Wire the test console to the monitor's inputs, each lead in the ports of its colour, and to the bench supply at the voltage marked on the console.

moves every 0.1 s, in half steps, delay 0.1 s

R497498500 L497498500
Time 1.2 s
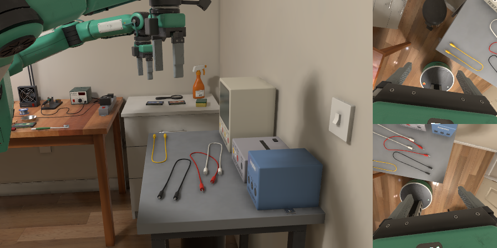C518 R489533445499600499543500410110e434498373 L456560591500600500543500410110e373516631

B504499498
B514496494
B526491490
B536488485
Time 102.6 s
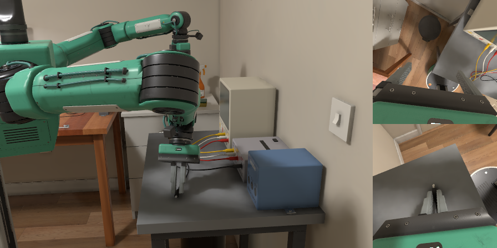C518 R491614453494586450400499509010e492527395 L493560605500600500534500406110e408518640

R517462489500470500500
R520462489499466499500
R520462489499464499500
R523468489500464500500
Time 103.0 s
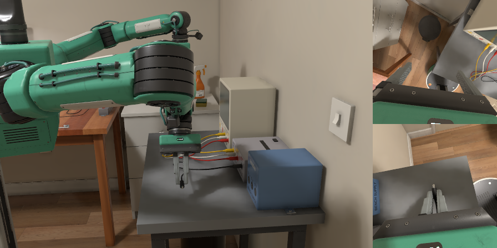C518 R496606450507586450401499486010e489523391 L493560605500600500534500406110e408518640

R527474484500464500500e483484477
R531482483500464500500e483488477
R532490482500464500500e482496473
R537494480499462499500e480500466
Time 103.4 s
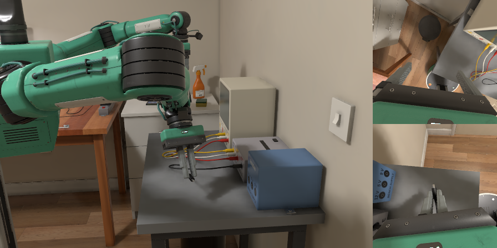C518 R502602447520587454409499459010e485520385 L493560605500600500534500406110e408519640

R538496479500464497500e477504463
R537498480501464499500
R537498480500464500500e474520460
R535498479499464499500e473530459
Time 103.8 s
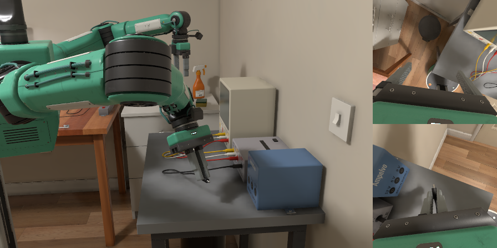C518 R511601443532587462424499435010e479522376 L493560605500600500534500406110e408519640

R537498480499464499500
R535498482500464500500
R534500483500464500500e469526460
R530502484500464500500e469532463
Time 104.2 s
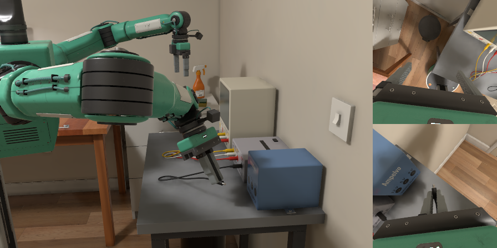C518 R519601439541587472445499417010e472528367 L493560605500600500534500406110e408518640

R525506489500464500500
R518508496500464500500
R510514501500464500500
R507518504500462500500
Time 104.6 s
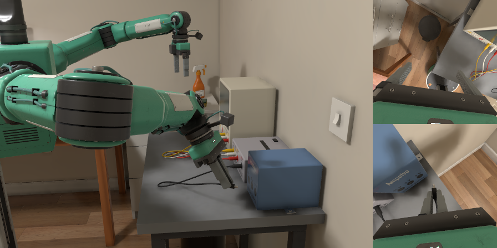C518 R525603438547587485470499405010e466532361 L493560605500600500534500406110e408519640

R506518506500462500500
R506516506501466499500
R503514506501470499500
R501510504500478500500
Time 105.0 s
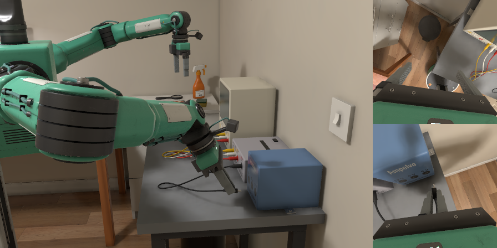C518 R526608439550587498497500400010e461535357 L493560605500600500534500406110e408519640

R500506503500486500500
R500504503500492500500
R499500501500496500500e501510501
Re503510503
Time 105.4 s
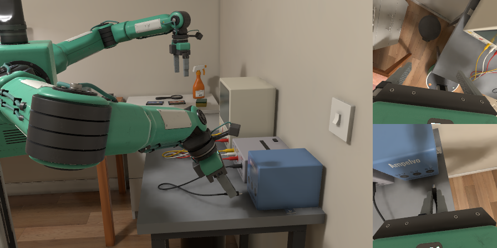C518 R527610439550587503507500400010e461536357 L493560605500600500534500406110e408519640

hold
hold
hold
hold
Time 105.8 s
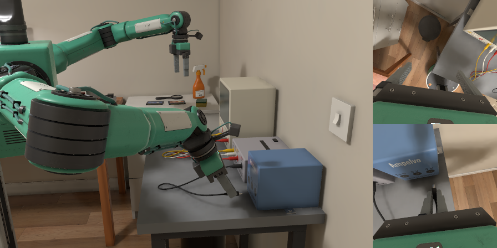C518 R527609439550587504507500400010e460537356 L493560605500600500534500406110e408519640

hold
R497496500
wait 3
R513498504
R528498506
R534498506
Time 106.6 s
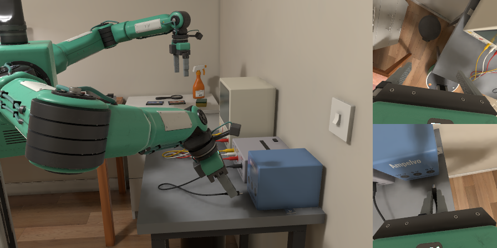C518 R529609440550587504507500400010e462536358 L493560605500600500534500406110e408519640

R533496504
R525496503
R518498501
R516496501
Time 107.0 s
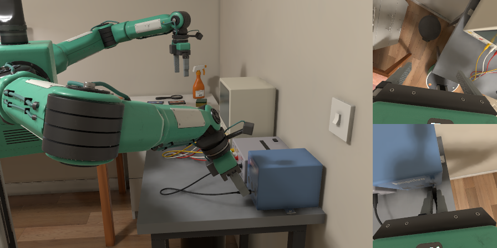C518 R536609441549587504507500400010e465536360 L493560605500600500534500406110e408519640

R518494501
R523492503
R524492501
R521492501
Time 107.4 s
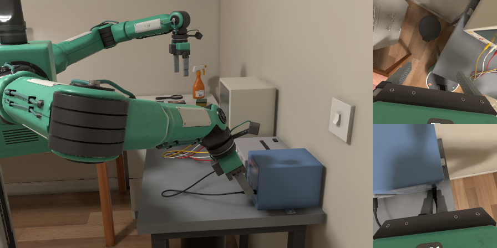C518 R537609441547588503507500400010e467535361 L493560605500600500534500406110e408519640

hold
R510494501500500492500
R500496500e497498497
R496496501e496496496
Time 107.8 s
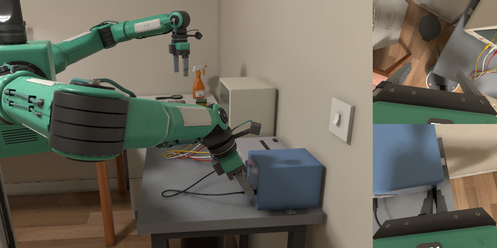C518 R538609441548588503507499400010e466535361 L493560605500600500534500406110e408518640

R493496501e499500499
R496496501e501500501
hold
hold
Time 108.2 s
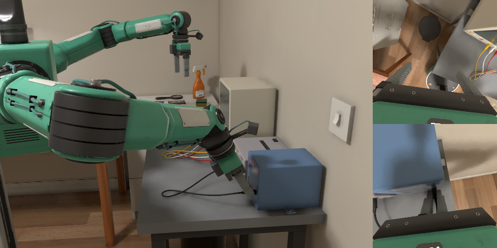C518 R537609441550587503507500400010e466535361 L493560605500600500534500406110e408518640

hold
R496496501500500500540
hold
hold
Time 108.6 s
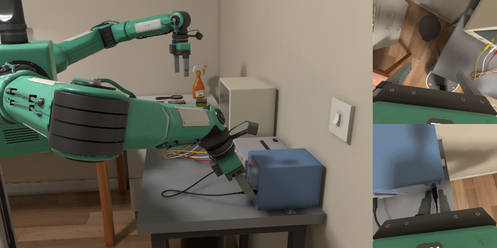C518 R537609441550587503507500400040e466535361 L493560605500600500534500406110e408518640

hold
hold
R496490501
R490482501500500503500
R477470503500500506500
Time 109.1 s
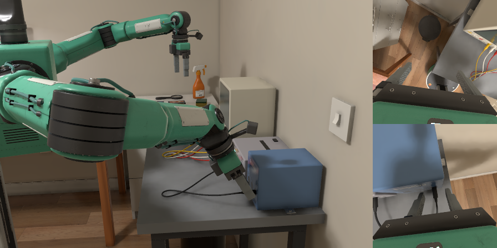C518 R537608441549587503507500400050e466534361 L493560605500600500534500406110e408518640

R466462506500500511500
R456458510499500518500
R448458513499500524500
R448464513499500524500
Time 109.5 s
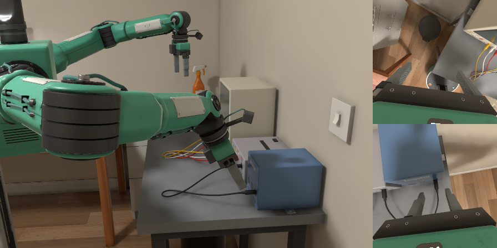C518 R529600442540592503507500400050e464532360 L493560605500600500534500406110e408518640

R455470511499500521500
R466480509499500516500
R477486506499500510500
R489492503
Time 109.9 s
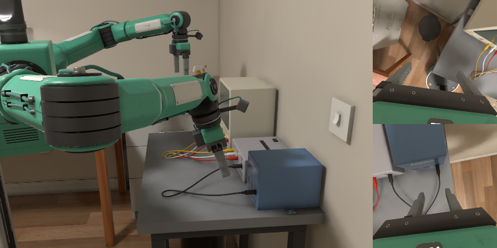C518 R520595444527596502507500400050e465530360 L493560605500600500534500406110e408518640

hold
hold
hold
hold
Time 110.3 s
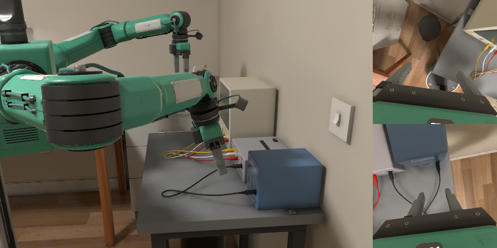C518 R520594444526597501507499400050e465530360 L493560605500600500534500406110e408518640

hold
hold
hold
hold
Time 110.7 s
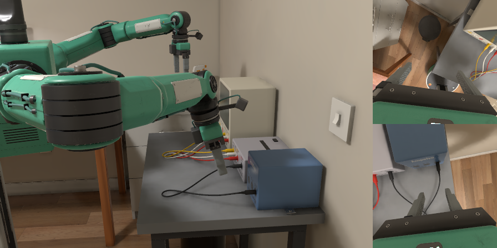C518 R520594444526597501507499400050e465530360 L493560605500600500534500406110e408518640

hold
hold
hold
hold
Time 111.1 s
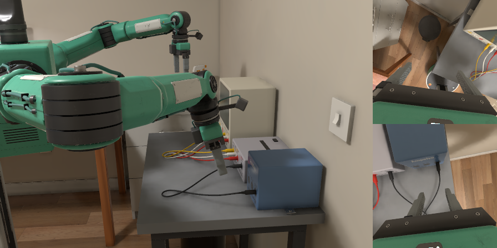C518 R520594444526597501507499400050e465530360 L493560605500600500534500406110e408518640

done
